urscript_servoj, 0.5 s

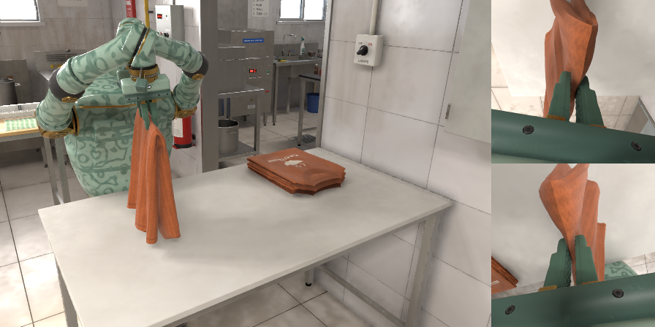R joints 136 7 -98 36 -123 154 -14, 589 -119 371, -11 12 -99, -28 -96 -8, 7. L joints 141 -9 -83 58 164 -137 107, 477 -83 374, 16 3 -99, 27 96 7, 8. Torso joints 215. Base. Camera 1527 -550 652, -73 58 -36, 62 79 2
servoj([2.3700, 0.1278, -1.7146, 0.6216, -2.1422, 2.6865, -0.2530]) # right
rq_move(238) # right
servoj([2.4523, -0.1626, -1.4527, 1.0065, 2.8557, -2.3879, 1.8658]) # left
rq_move(236) # left
set_torso([0.215])
set_base([0.000, 0.000, 0.0000])

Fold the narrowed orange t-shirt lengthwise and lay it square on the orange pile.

servoj([2.3153, 0.1705, -1.5056, 0.6646, -2.1604, 2.5431, 0.1552]) # right
rq_move(239) # right
servoj([2.4082, -0.0888, -1.4009, 1.0528, 2.8239, -2.5140, 1.6554]) # left
rq_move(238) # left
